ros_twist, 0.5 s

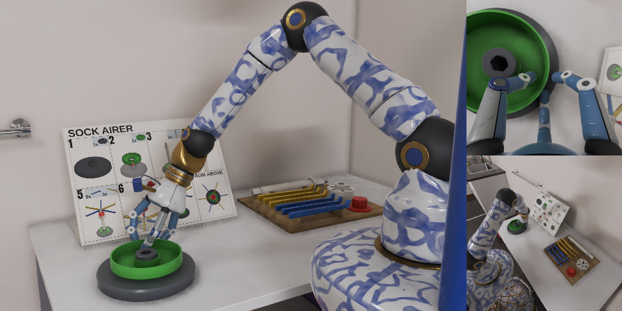R 568 233 806, 18 47 -87, 86 -50 -9, 30, tips 0 -24 146, 19 12 146, -20 12 146. Base. Camera -266 741 1217, 72 -66 -22, -68 -73 -1

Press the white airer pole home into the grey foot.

twist: {linear: {x: 0.012, y: -0.077, z: 0.061}, angular: {x: -0.12, y: -0.02, z: -0.21}}
gripper: {position: 0.056}
thumb: {thumb_x: 0.000, thumb_y: -0.024, thumb_z: 0.000}
index: {index_x: 0.021, index_y: 0.013, index_z: 0.001}
middle: {middle_x: -0.023, middle_y: 0.012, middle_z: 0.000}
cmd_vel: {linear: {x: 0.000, y: 0.000}, angular: {z: 0.000}}
